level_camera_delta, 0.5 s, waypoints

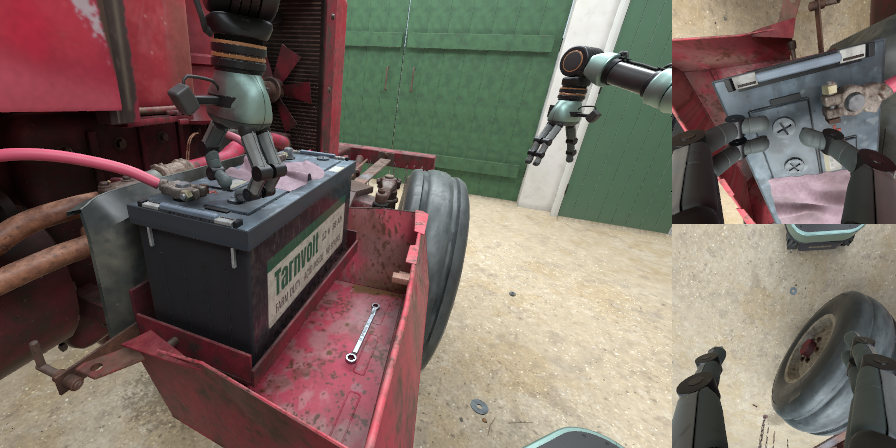R 594 168 917, 0 100 0, -92 0 -40, 126, tips 0 -75 146, 12 74 147, -12 74 147. L -121 148 426, -7 100 1, -80 -7 60, 29, tips 0 24 130, 12 -22 131, -12 -22 131. Camera 1010, 2 40 92, 100 -6 0

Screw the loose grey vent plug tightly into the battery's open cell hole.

R500500500500500500500 L501497502506399498502t500501500i500499500m500499500
